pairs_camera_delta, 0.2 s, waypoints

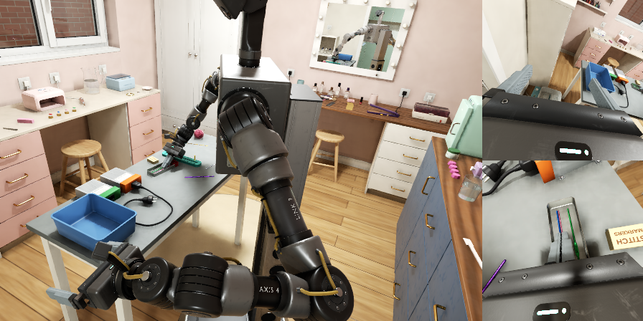R -397 29 1573, -48 85 -22, -81 -33 49, 1. L -320 215 604, -90 3 44, 37 -48 79, 110. Base. Camera 811, 8 -88 -46

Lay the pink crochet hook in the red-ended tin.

R: position x=+0 y=+0 z=+0 grip=+12 | L: position x=+0 y=+0 z=+0 rotation rx=+0.0 ry=-0.1 rz=+0.1 | base forward=+0 left=+0 turn_left=+0.0
